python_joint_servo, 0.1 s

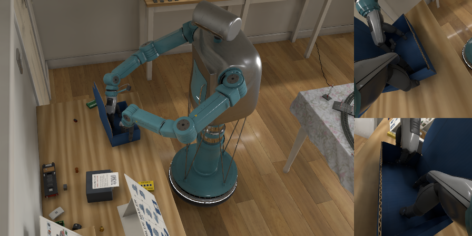R joints 65 15 -66 57 84 -55 -27, 565 -32 16, -18 11 -98, 54 84 0, 46, tips 17 5 124, 16 89 125, 6 43 73. L joints 75 28 -84 78 77 -62 -19, 524 114 29, -9 27 -96, -36 89 29, 1, tips 13 -36 124, 17 -56 122, 7 -48 64. Torso joints 298. Base. Camera 744 1349 1453, -25 -66 -71, -96 29 7
right.servo_j([1.136, 0.266, -1.152, 0.990, 1.460, -0.955, -0.464])
right.gripper.move(0.046)
right.move_thumb(0.017, 0.005, 0.124)
right.move_index(0.016, 0.089, 0.125)
right.move_middle(0.006, 0.043, 0.073)
left.servo_j([1.308, 0.482, -1.459, 1.369, 1.341, -1.088, -0.335])
left.gripper.move(0.001)
left.move_thumb(0.013, -0.036, 0.124)
left.move_index(0.017, -0.056, 0.122)
left.move_middle(0.007, -0.048, 0.064)
torso.move(0.298)
base.move(0.000, 0.000, 0.000)

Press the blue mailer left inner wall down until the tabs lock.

right.servo_j([1.105, 0.261, -1.146, 0.958, 1.473, -0.932, -0.512])
right.gripper.move(0.044)
right.move_thumb(0.015, 0.007, 0.124)
right.move_index(0.015, 0.088, 0.125)
right.move_middle(0.006, 0.043, 0.074)
left.servo_j([1.294, 0.468, -1.460, 1.330, 1.350, -1.077, -0.359])
left.gripper.move(0.000)
left.move_thumb(0.018, -0.063, 0.112)
left.move_index(0.019, -0.042, 0.116)
left.move_middle(0.007, -0.047, 0.064)
torso.move(0.297)
